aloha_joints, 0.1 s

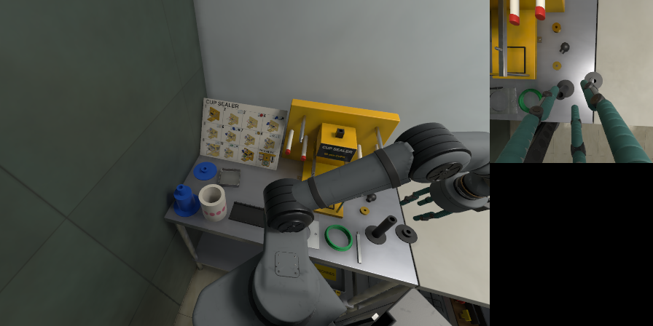R joints 37 81 48 68 -3 73 36, 36 -551 216, 22 -16 -96, -6 -99 16, 52. Torso joints 830. Base. Head -31 48. Camera 8 130 861, 57 -34 -75, -51 -86 0
[0.644, 1.410, 0.841, 1.193, -0.044, 1.275, 0.628, 0.41, 0.830, 0.000, 0.000, 0.000, -0.536, 0.845]

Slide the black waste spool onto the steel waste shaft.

[0.600, 1.359, 0.829, 1.221, -0.222, 1.257, 0.791, 0.41, 0.829, 0.000, 0.000, 0.000, -0.536, 0.846]
